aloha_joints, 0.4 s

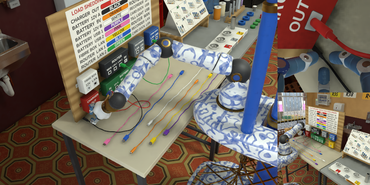R joints -15 71 58 82 65 -69 108, 607 401 44, 73 -1 -69, -69 2 -73, 19, tips 0 -17 147, 15 9 147, -15 9 147. Torso joints 557. Base. Camera -273 1089 975, 52 -61 -60, -80 -60 -8
[-0.254, 1.236, 1.012, 1.436, 1.139, -1.204, 1.890, 0.13, 0.000, -0.017, 0.147, 0.015, 0.009, 0.147, -0.015, 0.009, 0.147, 0.557, 0.000, 0.000, 0.000]

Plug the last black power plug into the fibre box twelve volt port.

[-0.255, 1.241, 1.005, 1.437, 1.123, -1.199, 1.902, 0.13, 0.000, -0.016, 0.147, 0.013, 0.008, 0.147, -0.013, 0.007, 0.147, 0.557, 0.000, 0.000, 0.000]
